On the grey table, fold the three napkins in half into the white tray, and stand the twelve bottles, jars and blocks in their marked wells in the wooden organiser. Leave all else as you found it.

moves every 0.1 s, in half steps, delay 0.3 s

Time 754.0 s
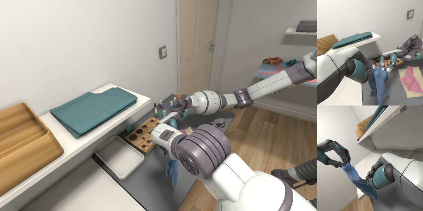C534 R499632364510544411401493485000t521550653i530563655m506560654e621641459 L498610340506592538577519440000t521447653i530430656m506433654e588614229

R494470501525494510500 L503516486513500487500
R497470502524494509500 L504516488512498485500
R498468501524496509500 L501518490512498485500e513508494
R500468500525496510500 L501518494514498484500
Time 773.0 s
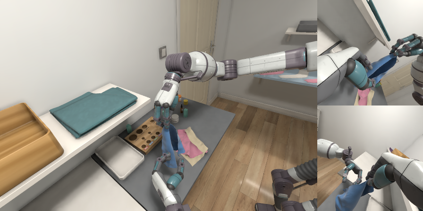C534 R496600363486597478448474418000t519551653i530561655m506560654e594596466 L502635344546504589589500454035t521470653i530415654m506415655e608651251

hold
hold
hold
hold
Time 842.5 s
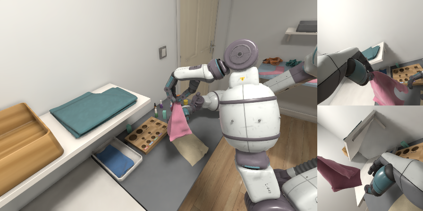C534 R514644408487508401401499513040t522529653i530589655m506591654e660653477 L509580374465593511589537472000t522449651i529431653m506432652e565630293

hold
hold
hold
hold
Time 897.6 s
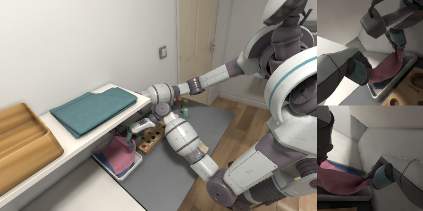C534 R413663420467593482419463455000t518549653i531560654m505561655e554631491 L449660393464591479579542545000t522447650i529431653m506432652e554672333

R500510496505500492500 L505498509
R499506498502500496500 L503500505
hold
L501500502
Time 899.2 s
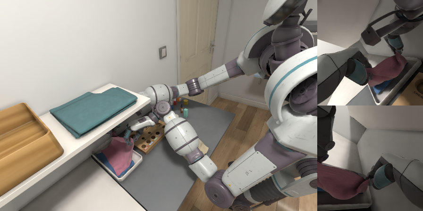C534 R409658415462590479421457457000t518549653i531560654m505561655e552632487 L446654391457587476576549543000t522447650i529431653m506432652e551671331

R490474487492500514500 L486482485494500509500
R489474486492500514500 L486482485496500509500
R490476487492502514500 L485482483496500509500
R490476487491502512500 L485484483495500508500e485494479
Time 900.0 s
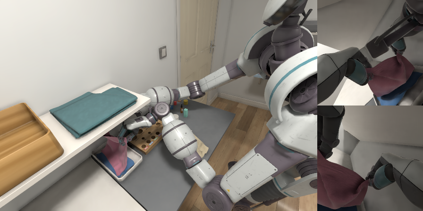C534 R404646409445578470431438463000t518548654i531560654m505561654e553636484 L440646384447579470569561539000t522448650i529431653m506432652e546669323

R489476486494500513500 L485482483495500508500
R488478484492500514500 L485484483495500508500
R488480484492500514500 L485486483496500509500
R486480485494500513500 L486486485495500510500
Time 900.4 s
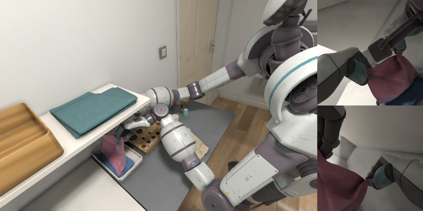C534 R402640406438571466438430466000t518548654i530559654m505561654e552637482 L437642380442575467565567536000t522448650i529431653m506432652e544668320

R485480483493500511500 L486486485494500509500
R485484479495500510500 L486486485495500508500
R485488479495500510500 L486488485497500507500e487492480
R484488477495500508500 L486488485497500507500
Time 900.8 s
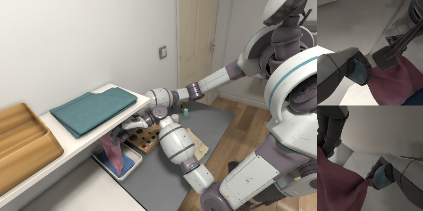C534 R399636403432563463444422470000t518548654i530559654m505560654e551637480 L434638377437569464561572534000t522448650i529431653m506432652e543667317

R482486478495500508500 L485488483495500508500
R481488477495500508500 L486488485495500508500
R481488477495500510500 L486488485495500508500
R481490477496500509500 L486488485495500508500
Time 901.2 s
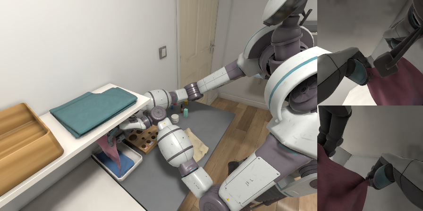C534 R395633398428558461449418473000t518548654i530559654m505560654e547635477 L431636373434565462557576532000t522448650i529431653m506432652e540665313

R482494478495500508500 L486490485497502507500
R483494480495502508500 L488490488497502507500
R487496482 L490494492499500506500
R490498487498500504500 L494496494498500504500
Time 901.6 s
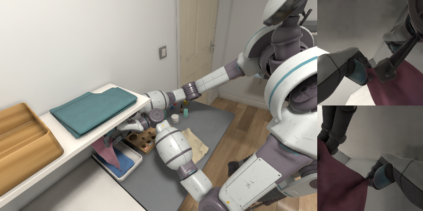C534 R391630393425552459455414475000t518548654i530559654m505560654e543632475 L427633370431560460553580529000t522448650i529431653m506432652e539664309

hold
L499498498
L500500500
hold
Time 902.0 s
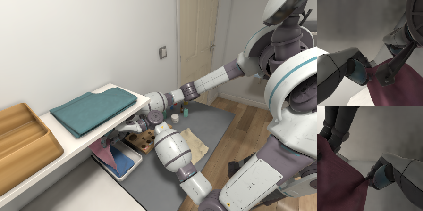C534 R388629390423548458457413477000t518548654i530559654m505560654e541631472 L426632369429558460551582528000t522448650i529431653m506432652e539663308

hold
hold
hold
hold
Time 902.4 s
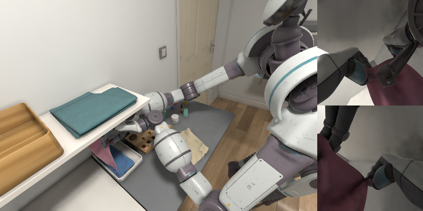C534 R388630390423548458457413477000t518548654i530559654m505560654e541631472 L426632369429558460551582528000t522448650i529431653m506432652e539663307

hold
hold
hold
hold
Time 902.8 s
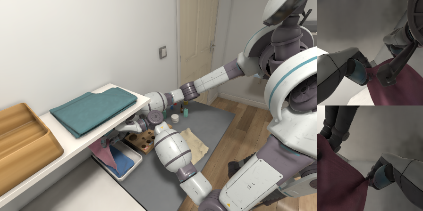C534 R388629390423549458457413477000t518548654i530559654m505560654e541631472 L426632369429558460551582528000t522448650i529431653m506432652e539663308

hold
hold
hold
hold
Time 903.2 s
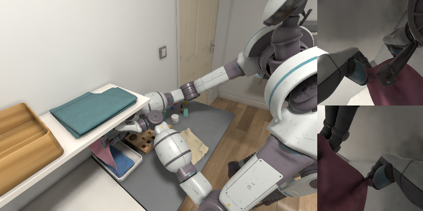C534 R388630390423549458457413477000t518548654i530559654m505560654e541631472 L426632369429558460551582528000t522448650i529431653m506432652e539663307

hold
hold
hold
hold
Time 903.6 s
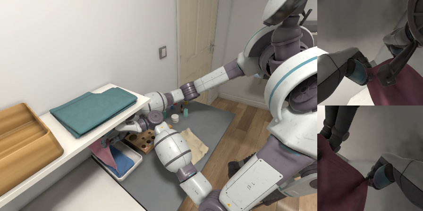C534 R388630390423549458457413477000t518548654i530559654m505560654e541631472 L426632369429558460551582528000t522448650i529431653m506432652e539663307

R503502501501500497500 L501502502502500499500
R505504504502500496500 L504504502
R507508507504500495500 L506506506502498496500
R510510513505500492500 L507508507504498495500
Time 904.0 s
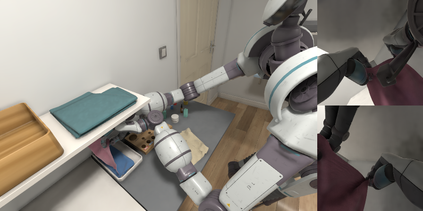C534 R389630390424549458457413477000t518548654i530559654m505560654e541631472 L426632369429558460551581528000t522448650i529431653m506432652e539663308

R513512513504500491500 L508510509504500495500
R513512513504500491500 L510512508503500493500
R511510510505500492500 L510510505503500493500
R511510510505500492500 L509510506504500495500e501500506
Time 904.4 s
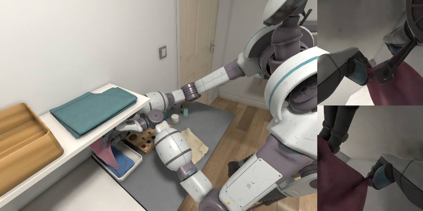C534 R391632392426554460452416475000t518548654i530559654m505560654e543634473 L427634370431561461553579530000t522448650i529431653m506432652e540664310

R510512513506500491500 L509510506504500495500
R510510513505500492500 L507508507504498495500
R508508509503500493500 L506508506502498496500
R506506506 L505506504501500497500
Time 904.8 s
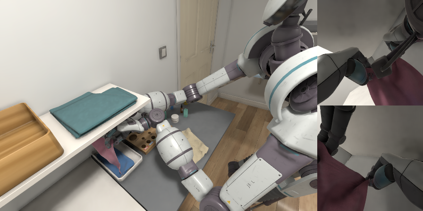C534 R393635395430560462447420471000t518548654i530559654m505560654e546636473 L429636372434565463556576532000t522448650i529431653m506432652e541665311

R503502501501500497500
hold
L500502500
hold
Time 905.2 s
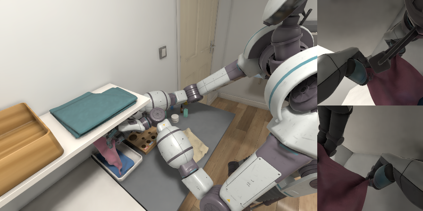C534 R394636397431563463445422470000t518548654i530559654m505560654e547637474 L430637373435566463558575533000t522448650i529431653m506432652e541665313

L501500502
hold
hold
L500498500
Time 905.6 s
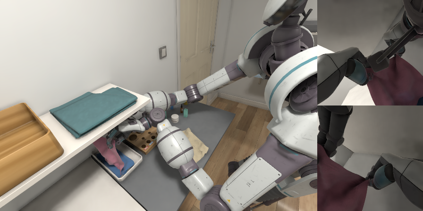C534 R395636396432563463444422470000t518548654i530559654m505560654e547637473 L430637373435567463558575533000t522448650i529431653m506432652e541665313

hold
hold
hold
hold
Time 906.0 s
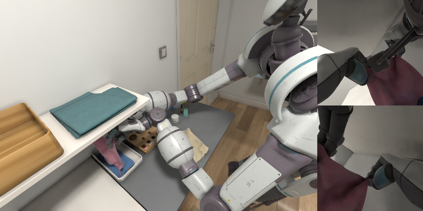C534 R395636396432563463444422470000t518548654i530559654m505560654e547637473 L431637373435567463558575533000t522448650i529431653m506432652e541665313

hold
hold
hold
hold
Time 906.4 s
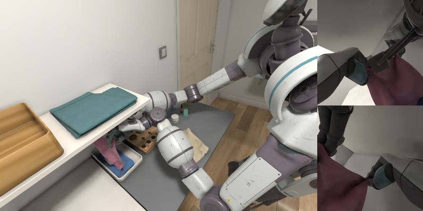C534 R395636396432563463444422470000t518548654i530559654m505560654e547637473 L431637373435567463558575533000t522448650i529431653m506432652e541665313

hold
hold
hold
hold
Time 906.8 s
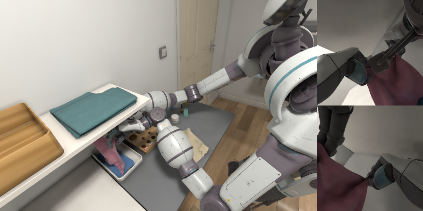C534 R395636396432563463444422470000t518548654i530559654m505560654e547637473 L431637373435567463558575533000t522448650i529431653m506432652e541665313

R497496499499500503500 L498496497
R495492496499500506500 L495492491499500503500
R493488493497500507500 L492486486498500504500
R491486489495500508500 L489484483496500505500
R488484488495500508500 L486482481497500507500
R487484487495500510500 L485484479497500507500
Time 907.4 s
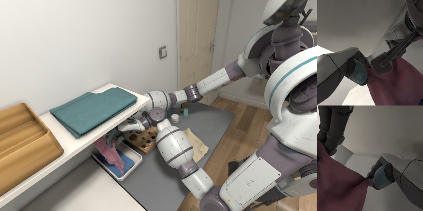C534 R394635396430561462446421471000t518548654i530559654m505560654e546636473 L430636372434566463557575533000t522448650i529431653m506432652e541665311

R487486487495500510500 L484486477497500507500
R486492485495500510500 L485488476496500505500e490490473
R486494485496500509500 L485492476496500505500
R485496483497500507500 L483496476
